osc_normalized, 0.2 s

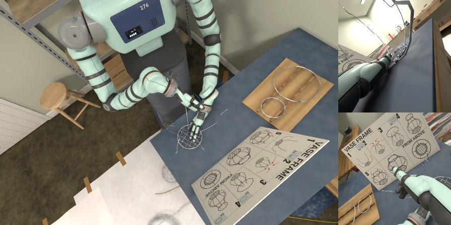R 399 96 1057, 3 94 -34, 80 -23 -55, 0, tips 54 80 67, 20 67 88, 4 71 93. L 437 31 777, 24 -34 -91, -68 61 -41, 25, tips 47 -87 62, 22 -120 81, 3 -129 86. Base. Camera 663 -32 1652, -40 -3 -92, 40 89 -20

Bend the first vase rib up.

[-0.274, 0.076, -0.073, 0.046, -0.041, 0.115, 1.00, 0.000, 0.000, 0.000, 0.000, 0.000, 0.000, 0.000, 0.000, 0.000, 0.000, 0.000, 0.000, 0.000, 0.000, 0.000, 0.76, 0.000, 0.000, 0.000, 0.000, 0.000, 0.000, 0.000, 0.000, 0.000, 0.000, 0.000, 0.000]
